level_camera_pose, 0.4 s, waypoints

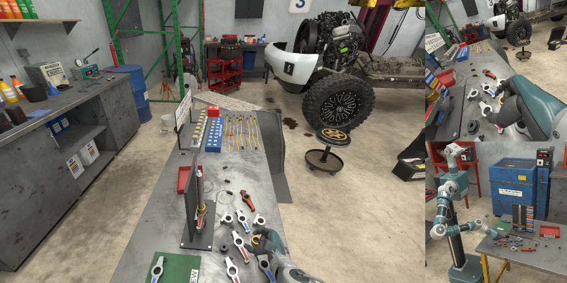R 130 619 347, -59 65 49, 63 -1 77, 26, tips 15 18 124, 15 75 125, 6 43 74, -10 40 66, -21 39 59. Base. Camera 1509, 0 55 84, 100 0 0
R533655337441565549563499577026t500500500i500500500m500500500r500500500l500500500 B500500500

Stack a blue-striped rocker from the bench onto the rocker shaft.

R549663320446564554570499572026i501499500
